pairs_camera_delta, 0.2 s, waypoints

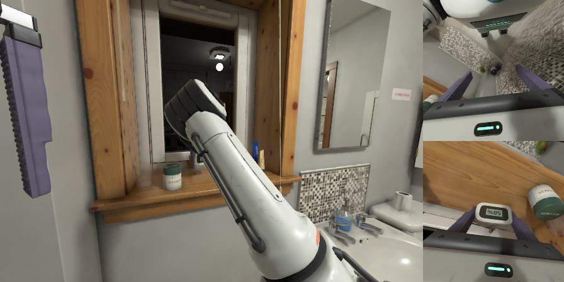R -43 87 671, -23 82 53, -88 6 -47, 93. L -184 41 60, 0 99 13, -48 11 -87, 128. Camera 266, 0 -99 -13

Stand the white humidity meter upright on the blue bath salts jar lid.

R: position x=-29 y=-34 z=-26 rotation rx=+0.0 ry=-2.1 rz=-0.2 grip=-9 | L: position x=+0 y=+0 z=+0
